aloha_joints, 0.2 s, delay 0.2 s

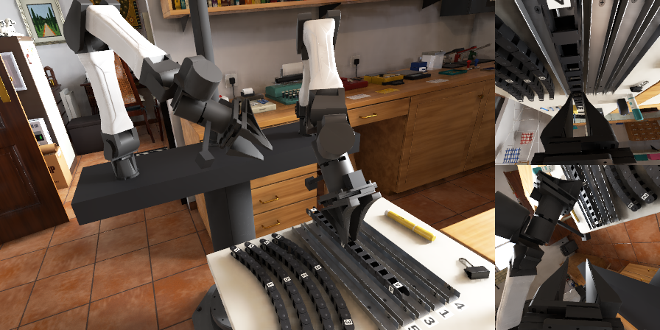R joints 34 -1 126 8 51 -92, 371 -5 970, 12 84 -53, -54 -39 -74, 32. L joints 27 38 95 13 106 22, 525 98 820, 61 0 -79, -1 100 0, 19. Camera 896 -221 1206, -86 29 -42, 36 93 -9
[0.471, 0.670, 1.655, 0.219, 1.852, 0.389, 0.25, 0.588, -0.009, 2.204, 0.132, 0.888, -1.603, 0.43]

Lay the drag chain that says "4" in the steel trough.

[0.471, 0.705, 1.692, 0.154, 1.855, 0.381, 0.12, 0.588, -0.009, 2.204, 0.132, 0.888, -1.603, 0.43]
